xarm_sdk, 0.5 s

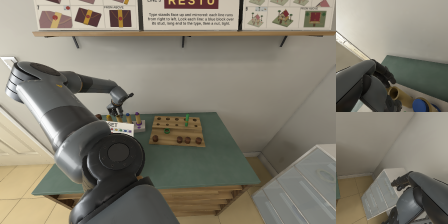R 544 -204 431, 0 0 -100, 100 0 0, 96, tips 17 -13 122, 29 106 123, 6 107 125, -18 107 121. L 208 774 140, 1 1 -100, 40 -92 0, 38, tips 17 -20 123, 26 -74 125, 6 -75 125, -13 -40 63. Base. Head 52 37. Camera 104 69 635, 49 63 -60, 79 -62 0
right.set_servo_cartesian([543.6, -204.3, 430.7, -180.0, 0.0, 89.9])
right.set_gripper_position(850)
right.move_thumb(16.8, -12.7, 121.9)
right.move_index(29.1, 106.0, 123.5)
right.move_middle(5.6, 107.0, 124.6)
right.move_ring(-18.0, 106.8, 121.1)
left.set_servo_cartesian([208.2, 773.6, 139.8, -180.0, -0.7, 23.7])
left.set_gripper_position(334)
left.move_thumb(16.8, -20.1, 123.2)
left.move_index(26.0, -73.8, 124.8)
left.move_middle(5.6, -74.8, 124.7)
left.move_ring(-13.2, -40.4, 63.0)
base.move(0.0, 0.0, 0.0)
head.move(52.0, 37.1)

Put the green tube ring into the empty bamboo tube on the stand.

right.set_servo_cartesian([543.3, -204.9, 430.8, -180.0, 0.0, 89.9])
left.set_servo_cartesian([255.3, 727.4, 192.9, -179.9, -0.5, 29.2])
left.set_gripper_position(444)
left.move_thumb(16.9, -13.3, 123.3)
left.move_index(27.0, -79.8, 124.8)
left.move_middle(5.6, -80.1, 124.7)
left.move_ring(-13.2, -40.5, 66.4)
base.move(0.1, 0.1, 0.0)
